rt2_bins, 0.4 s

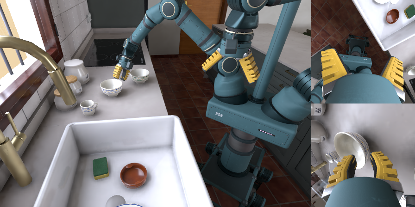R 283 -703 271, 51 -4 -86, -86 7 -51, 34. L 462 -51 538, 0 0 -100, 0 -100 0, 87. Camera 963 77 760, -66 -50 -55, -61 79 1

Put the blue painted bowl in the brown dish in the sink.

0 135 128 108 128 128 128 161 128 128 128 128 128 128 1
